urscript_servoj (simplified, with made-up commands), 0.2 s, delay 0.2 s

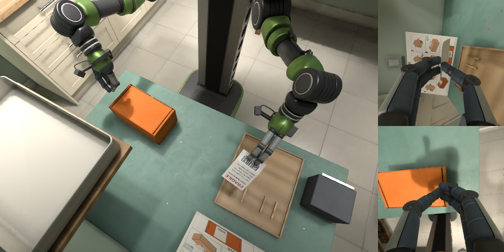R joints 2 8 102 43 -94 99, 554 -154 180, 19 5 -98, -9 -99 -6, 0, tips 0 -4 144, 12 4 146, -12 4 147. L joints 34 1 105 20 -91 -38, 568 392 205, 89 -18 -43, -44 -1 -90, 0, tips 0 7 145, 12 -7 146, -12 -5 147. Torso joints 739. Base. Camera 765 316 753, -33 -23 -91, -48 88 -5
right: servoj([0.0334, 0.1352, 1.7831, 0.7516, -1.6421, 1.7242])
right: rq_move(255)
right: set_thumb([0.000, -0.004, 0.144])
right: set_index([0.012, 0.004, 0.146])
right: set_middle([-0.012, 0.004, 0.147])
left: servoj([0.5864, 0.0141, 1.8386, 0.3481, -1.5815, -0.6708])
left: rq_move(255)
left: set_thumb([0.000, 0.007, 0.145])
left: set_index([0.012, -0.007, 0.146])
left: set_middle([-0.012, -0.005, 0.147])
set_torso([0.739])
set_base([0.000, 0.000, 0.0000])

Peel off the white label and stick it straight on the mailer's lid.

right: servoj([0.0334, 0.1359, 1.7823, 0.7520, -1.6429, 1.7248])
right: set_index([0.012, 0.004, 0.145])
right: set_middle([-0.012, 0.001, 0.145])
left: servoj([0.2636, -0.0818, 2.0661, 0.1606, -1.6643, -0.3440])
left: set_thumb([0.000, 0.000, 0.142])
left: set_index([0.012, -0.002, 0.143])
left: set_middle([-0.012, 0.001, 0.144])
set_base([0.000, 0.000, 0.0003])
